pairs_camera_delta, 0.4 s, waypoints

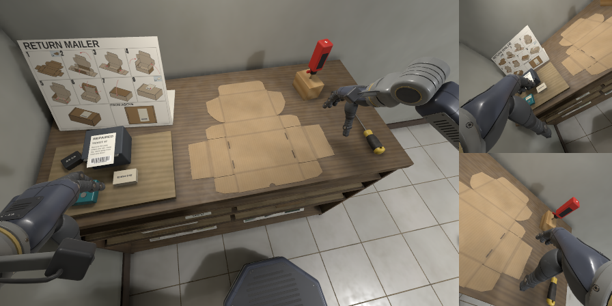R 323 -106 625, 0 57 82, -20 -81 56, 96, tips 15 -12 123, 21 106 124, 4 106 125, -13 107 122, -28 104 102. L -229 110 344, -2 50 87, 20 85 -49, 96, tips 15 12 123, 21 -106 124, 4 -106 125, -13 -107 122, -28 -104 102. Base. Camera 1473, 2 -50 -87

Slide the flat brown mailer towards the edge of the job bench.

R: position x=+7 y=-5 z=+115 thumb thumb_x=+0 thumb_y=+0 thumb_z=+0 | L: position x=+46 y=-58 z=+137 rotation rx=-2.0 ry=+0.5 rz=-0.3 | base forward=+0 left=+0 turn_left=+0.0
